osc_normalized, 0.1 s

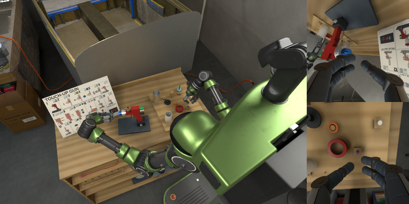R 499 -195 984, 1 1 -100, -18 -98 -1, 14, tips 0 -16 145, 12 15 147, -12 15 146. L 633 344 1075, 27 -80 -54, 86 45 -25, 11, tips 0 15 146, 12 -13 146, -12 -13 147. Base. Camera -84 457 2066, 52 -32 -79, -53 -85 -1

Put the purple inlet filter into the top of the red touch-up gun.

[0.000, -0.001, -0.024, 0.000, 0.000, 0.000, 0.79, 0.000, 0.000, 0.000, 0.000, 0.000, 0.000, 0.000, 0.000, 0.000, 0.000, 0.000, 0.000, 0.000, 0.000, 0.000, 0.82, 0.000, 0.000, 0.000, 0.000, 0.000, 0.000, 0.000, 0.000, 0.000, 0.000, 0.000, 0.000]
